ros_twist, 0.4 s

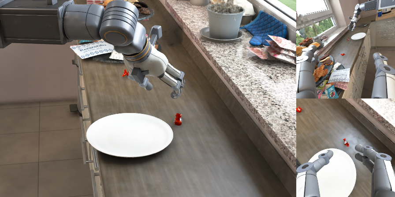R 555 -488 127, 59 25 -77, 50 -86 10, 51, tips 0 -38 146, 12 30 147, -12 30 147. L 524 149 253, 16 -97 -19, -93 -8 -36, 126, tips 0 75 145, 12 -74 147, -12 -74 147. Camera -9 -1323 595, 48 76 -44, 85 -52 2

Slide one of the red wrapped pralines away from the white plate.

right_twist: {linear: {x: 0.138, y: 0.058, z: -0.082}, angular: {x: -0.33, y: 0.30, z: 0.06}}
right_gripper: {position: 0.033}
right_thumb: {thumb_x: 0.000, thumb_y: 0.013, thumb_z: 0.000}
right_index: {index_x: 0.000, index_y: 0.000, index_z: 0.000}
right_middle: {middle_x: 0.000, middle_y: 0.000, middle_z: 0.000}
left_twist: {linear: {x: 0.000, y: 0.000, z: 0.000}, angular: {x: 0.00, y: 0.00, z: 0.00}}
left_gripper: {position: 0.126}
left_thumb: {thumb_x: 0.000, thumb_y: 0.000, thumb_z: 0.000}
left_index: {index_x: 0.000, index_y: 0.000, index_z: 0.000}
left_middle: {middle_x: 0.000, middle_y: 0.000, middle_z: 0.000}
